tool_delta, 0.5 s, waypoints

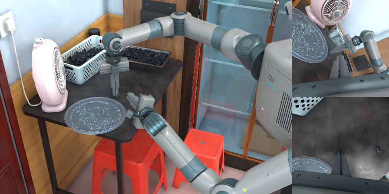R -142 981 1444, 0 100 0, 97 0 25, 2. L -63 888 1276, -38 14 91, 23 -94 24, 3. Camera 993, 0 57 82, 100 0 0

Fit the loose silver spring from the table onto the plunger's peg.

R481505454508495497498 L500499500500500500498
